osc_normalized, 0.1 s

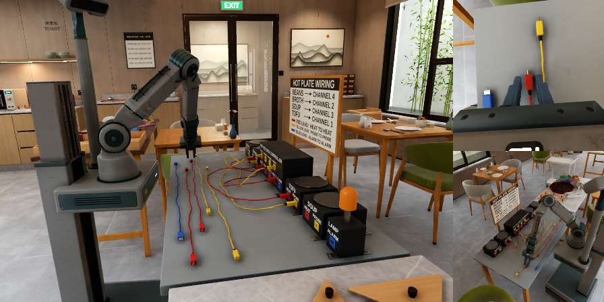R 303 443 38, -5 48 -87, 99 11 0, 24. Base. Camera 434 -1094 441, 4 97 -24, 100 -5 -3

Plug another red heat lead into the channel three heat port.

[0.000, 0.000, -0.023, 0.000, 0.000, 0.000, 0.57, 0.000, 0.000, 0.000]
